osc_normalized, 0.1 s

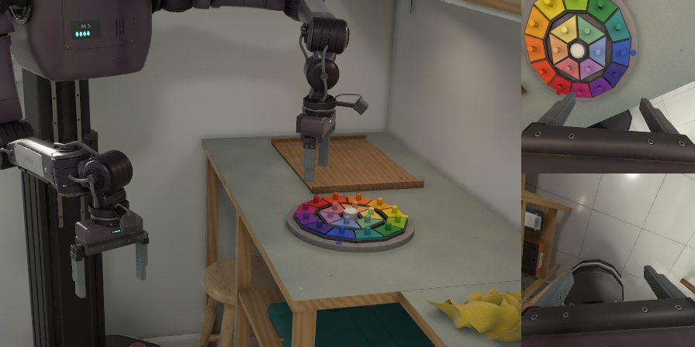R 481 -168 811, 0 0 -100, 0 -100 0, 110. L 475 326 934, 0 1 -100, 54 -84 0, 100. Base. Camera 1632 -748 1465, -74 59 -33, 61 79 3

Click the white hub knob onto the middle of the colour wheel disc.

[0.000, 0.000, 0.000, 0.000, 0.000, 0.000, -1.00, -0.017, -0.083, -0.001, 0.000, 0.000, 0.000, -1.00, 0.000, 0.000, 0.000]
